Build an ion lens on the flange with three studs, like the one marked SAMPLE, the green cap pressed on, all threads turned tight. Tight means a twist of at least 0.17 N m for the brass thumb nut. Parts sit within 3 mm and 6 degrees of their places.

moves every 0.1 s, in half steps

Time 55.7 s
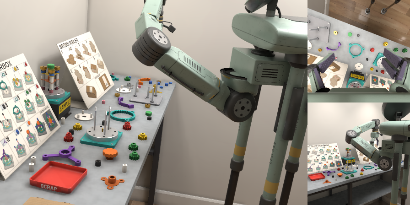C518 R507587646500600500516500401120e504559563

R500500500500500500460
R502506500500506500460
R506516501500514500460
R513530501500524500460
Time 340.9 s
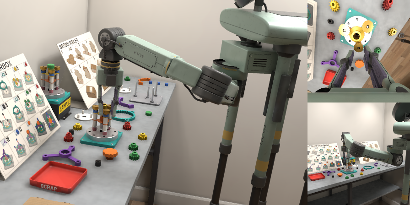C518 R472619577500600500598500521028e549577534

R493500549
R487500540
R486500509
R493500471
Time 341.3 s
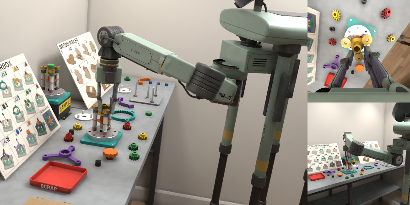C518 R470619583500600499598500521029e545576536

R505500450
R513500458
R516500480
R505500523
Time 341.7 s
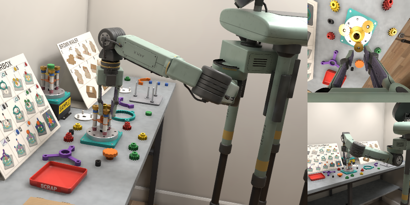C518 R473619577500600500598500521028e550577534

R493500549
R486500538
R484500512
R494500473
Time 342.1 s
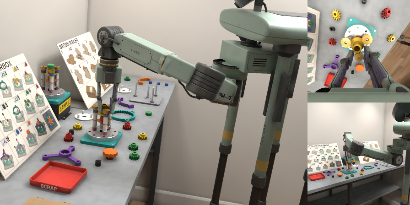C518 R470619583500600500598500521029e545576536

R507500449
R513500460
R513500487
R506500525
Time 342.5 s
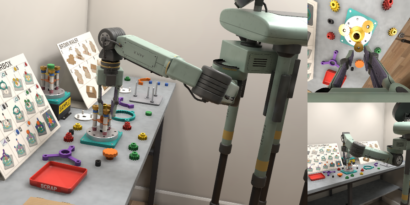C518 R472619577500600500598500521028e549577534

R493500549
R485500540
R484500512
R494500473
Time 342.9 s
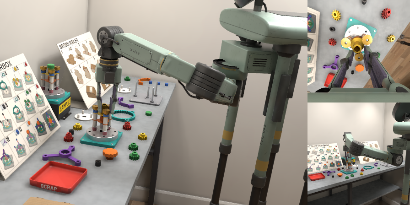C518 R470619583501600500598500521029e545576536

R507500449
R513500458
R515500484
R506500525
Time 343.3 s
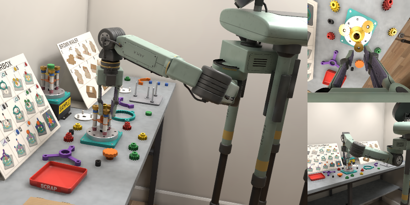C518 R472619577500600500598500521028e549577534

R493500549
R485500540
R483500516502498500500
R492500492502484500500
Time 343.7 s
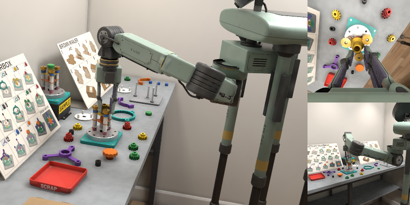C518 R470619583500600500598500522029e545576536

R500502482502474500500
R501500485500480502500
R500500492
hold
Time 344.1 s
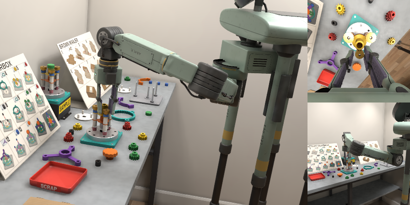C518 R470619581500600500594500534029e547575535

R500500498500500500484
hold
hold
hold
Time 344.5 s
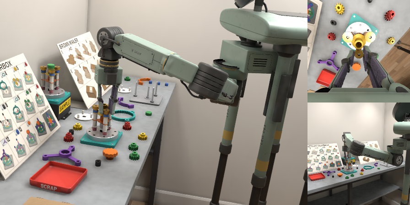C518 R471619581501600500594499534023e547575535

hold
hold
R496500499499502502500
R498500499499514502500
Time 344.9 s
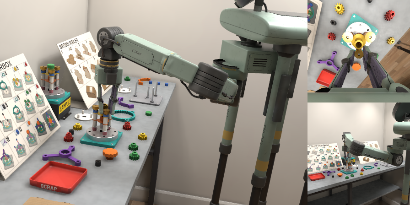C518 R471619581501600500594499533023e547575535

R500500500500528502500
R500500500500536500500
R500500500500540500500
R500500500500538500500
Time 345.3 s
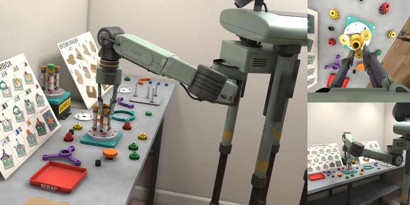C518 R471619581500600500599500515023e546577535

R500500500500534500500
R500500500500522500500
hold
hold
